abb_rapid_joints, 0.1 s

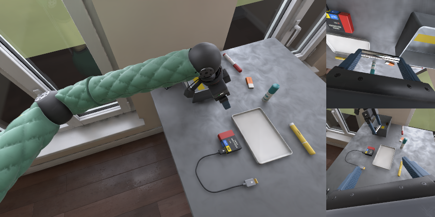R joints -19 73 40 120 -69 66 -45, 610 -520 245, 53 62 -58, 83 -51 22, 110. L joints 74 11 -68 89 67 -81 12, 829 -220 113, 23 -39 -89, 86 50 0, 94. Torso joints 548. Camera 441 -154 604, 48 21 -85, 30 -95 -6
T_ROB_R: MoveAbsJ [-19.0,73.0,40.2,120.1,-69.3,66.2,-44.5], vmax, fine, tool0;
T_ROB_R: g_MoveTo 110.0;
T_ROB_L: MoveAbsJ [74.0,10.8,-67.9,88.6,67.0,-81.2,11.5], vmax, fine, tool0;
T_ROB_L: g_MoveTo 94.5;
Set_torso [548.3];

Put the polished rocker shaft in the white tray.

T_ROB_L: MoveAbsJ [74.1,6.5,-68.4,86.0,68.0,-80.7,8.5], vmax, fine, tool0;
T_ROB_L: g_MoveTo 84.5;
